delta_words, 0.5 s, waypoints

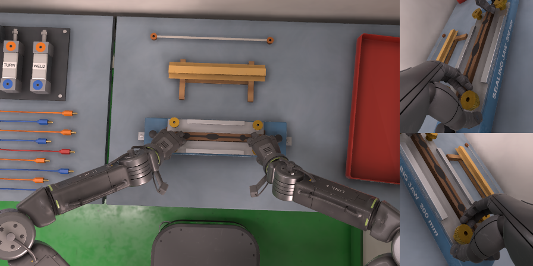R 151 1171 77, 1 100 -2, -38 2 92, 35, tips 13 16 104, 20 63 105, 6 63 105, -8 34 55, -19 34 49. L -78 1170 85, -1 100 -2, -69 -2 -73, 35, tips 13 -16 104, 20 -63 105, 5 -63 105, -8 -34 55, -18 -33 50. Base. Camera 1240, 0 99 11, 100 0 0

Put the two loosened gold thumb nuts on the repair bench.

R up 1 away 3 tipaway 1 cw 65 close 2t500502500i499498500m500497500r500500499l500500500 L left 1 up 1 away 2 cw 64 tipright 1 close 2t500498500i500502500m500503500r500500500l500500500 B500500500
